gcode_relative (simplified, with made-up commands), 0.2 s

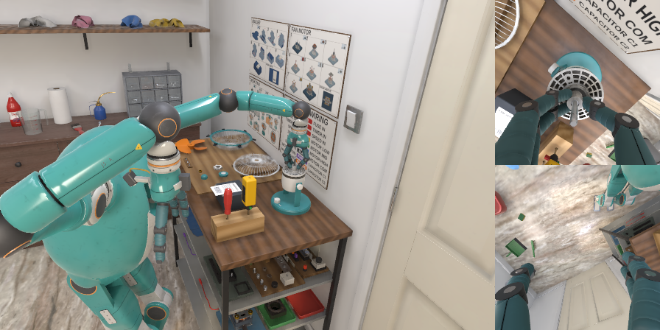R 298 -380 379, 2 0 -100, 0 100 0, 126, tips 0 -75 146, 12 74 147, -12 74 147. L 601 348 194, 0 2 -100, 89 -46 -1, 14, tips 0 14 145, 12 -16 146, -12 -17 146. Base. Camera 486 -944 821, -6 89 -44, 100 8 3

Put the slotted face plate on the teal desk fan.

T2 G91 G1 X-1.0 Y0.1 Z-5.0 A0.0 B0.0 C0.0 S0.1
